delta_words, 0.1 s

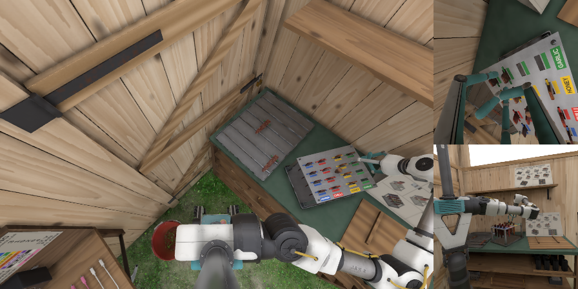R 666 831 286, -5 92 39, -71 24 -66, 51, tips 0 -26 200, -38 -22 122, -23 13 200. Base. Camera 1034, -1 91 42, 100 1 0

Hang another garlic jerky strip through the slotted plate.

R left 24 up 26 away 23 tipaway 3 cw 5 tipright 2 open 1t500500500i500500500m500500500 B500500500
